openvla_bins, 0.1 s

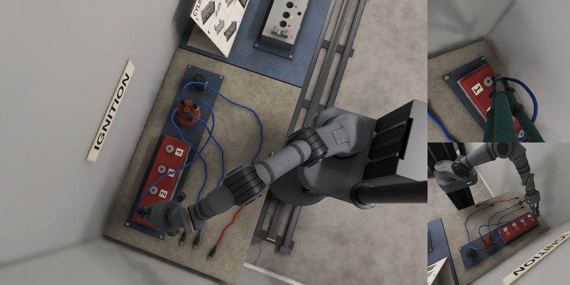R -262 258 1265, -65 9 75, -76 -14 -64, 13. Base. Camera 2286, -2 -18 -98

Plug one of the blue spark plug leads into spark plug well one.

129 128 130 128 128 128 1 128 128 128
